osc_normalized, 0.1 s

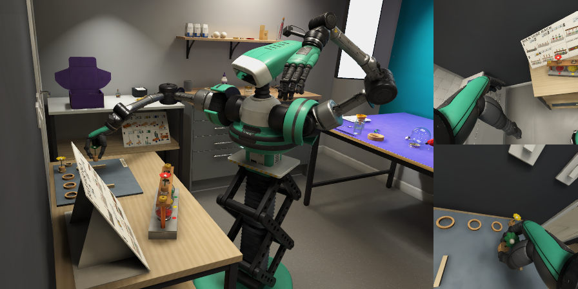R 533 -495 105, 16 11 -98, 61 -79 1, 18, tips 15 31 124, 24 64 125, 6 65 125, -10 42 56, -22 42 51. L 370 304 486, 0 0 -100, -100 0 0, 96, tips 15 12 123, 21 -106 124, 4 -106 125, -13 -107 122, -28 -104 102. Base. Camera 1289 769 656, -74 -59 -32, -64 77 5

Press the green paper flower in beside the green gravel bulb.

[-0.018, 0.140, 0.035, 0.005, -0.001, 0.091, 0.93, 0.000, 0.000, 0.000, 0.000, 0.000, 0.000, 0.000, 0.000, 0.000, 0.000, 0.000, 0.000, 0.000, 0.000, 0.000, 0.000, 0.000, 0.000, 0.000, 0.000, 0.000, -1.00, 0.000, 0.000, 0.000, 0.000, 0.000, 0.000, 0.000, 0.000, 0.000, 0.000, 0.000, 0.000, 0.000, 0.000, 0.000, 0.000, 0.000, 0.000]
